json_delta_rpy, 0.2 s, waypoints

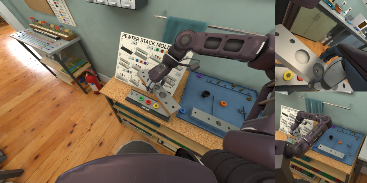R 377 -96 174, 0 1 -100, -47 88 1, 50, tips 13 6 105, 20 69 105, 5 69 106, -9 36 47, -18 35 43. Base. Camera 124 -5 510, 57 -2 -82, -3 -100 0

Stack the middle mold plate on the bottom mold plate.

{"arm": {"position": {"x": -2.0, "y": 11.9, "z": -17.8}, "rotation": {"roll": -0.3, "pitch": -0.1, "yaw": 17.9}, "grip": 0.45, "thumb": {"thumb_x": 2.1, "thumb_y": 31.0, "thumb_z": -6.0}, "index": {"index_x": -1.0, "index_y": -15.6, "index_z": -2.1}, "middle": {"middle_x": -0.4, "middle_y": -16.5, "middle_z": -4.3}, "ring": {"ring_x": -0.2, "ring_y": 0.2, "ring_z": -0.1}, "little": {"little_x": 0.3, "little_y": 0.0, "little_z": 0.0}}, "base": {"forward": -0.9, "left": -0.4, "turn_left": 0.0}}
